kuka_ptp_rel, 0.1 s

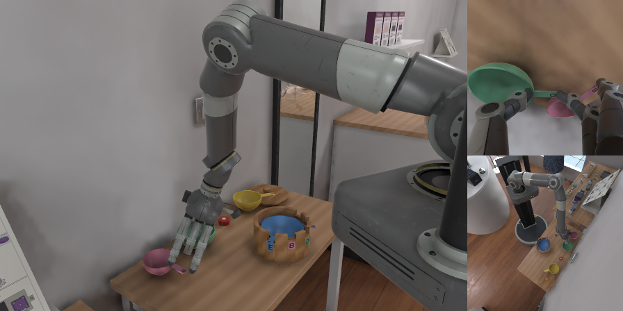R joints -42 69 -29 94 -77 -42 -9, 619 273 65, 15 31 -94, -86 51 3, 42, tips 0 -35 176, 30 102 173, 0 31 178, -30 105 172. Torso joints 949. Base. Camera -271 518 678, 86 -37 -35, -40 -92 -2

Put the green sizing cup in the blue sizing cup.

PTP_REL {A1 -0.04, A2 -0.16, A3 -0.05, A4 0.08, A5 -0.14, A6 -0.04, A7 0.14}
GRIP(27.7)
SET_ring({ring_x 0.0, ring_y -4.1, ring_z 2.0})
